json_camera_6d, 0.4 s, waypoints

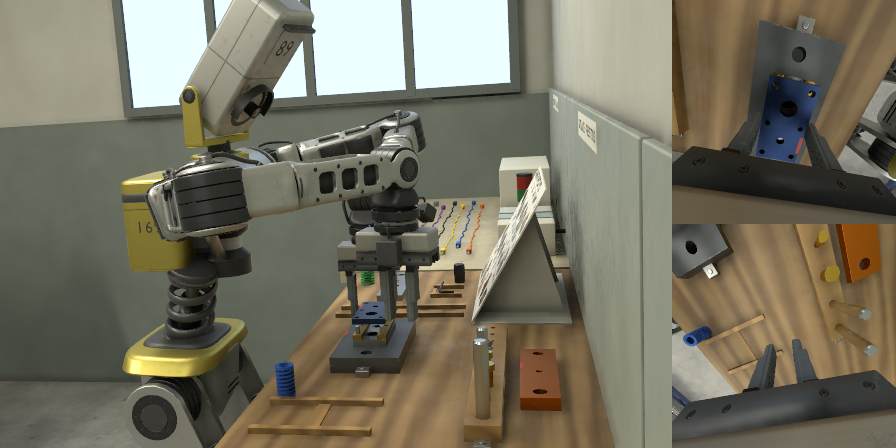R 94 127 1222, 7 99 16, 92 0 -40, 23. L 68 152 1530, 7 98 16, -98 3 22, 59. Base. Camera 485, -7 -98 -16
{"right": {"position": [0.094, 0.127, 1.222], "rotation": [0.392, -0.171, 0.904, 0.917, 0.000, -0.398], "gripper": 0.023}, "left": {"position": [0.068, 0.152, 1.530], "rotation": [-0.207, 0.174, -0.963, -0.976, 0.033, 0.216], "gripper": 0.059}, "base": [0.000, 0.000, 0.000]}

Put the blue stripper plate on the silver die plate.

{"right": {"position": [0.094, 0.127, 1.223], "rotation": [0.392, -0.171, 0.904, 0.917, 0.000, -0.398], "gripper": 0.023}, "left": {"position": [0.068, 0.159, 1.530], "rotation": [-0.207, 0.174, -0.963, -0.976, 0.033, 0.216], "gripper": 0.049}, "base": [0.000, 0.000, 0.000]}
